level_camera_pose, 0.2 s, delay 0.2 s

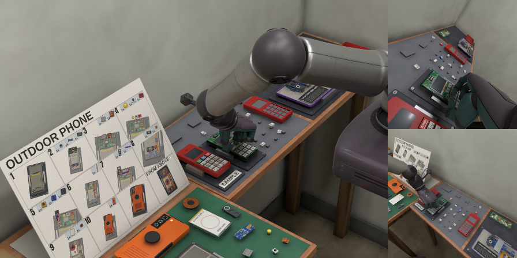R 82 1040 1366, 0 100 1, 61 -1 79, 4, tips 18 33 106, 18 59 108, 7 45 64, -10 41 58, -22 42 52. Base. Camera 1071, -1 58 81, 100 2 0
R521760592500600501561499579004t500500500i500500500m500500500r500500500l500500500 B500500500

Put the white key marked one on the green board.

R521760592500600501562499579008t500497500i500504500m500500503r500499501l501499501
